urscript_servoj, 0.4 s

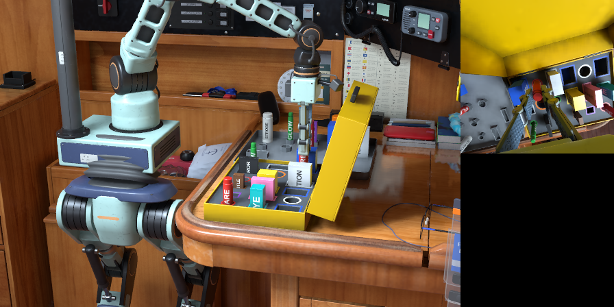R joints -43 -37 -123 102 -36 61 23, -15 -479 129, 0 0 -100, -100 0 0, 22. Torso joints 284. Base. Camera -1704 -760 720, 91 26 -34, 27 -96 -1
servoj([-0.7457, -0.6460, -2.1423, 1.7854, -0.6211, 1.0643, 0.3986])
rq_move(214)
set_torso([0.284])
set_base([0.000, 0.000, 0.0000])

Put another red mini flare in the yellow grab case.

servoj([-0.7650, -0.6813, -2.1737, 1.8102, -0.6617, 1.0134, 0.4272])
rq_move(224)
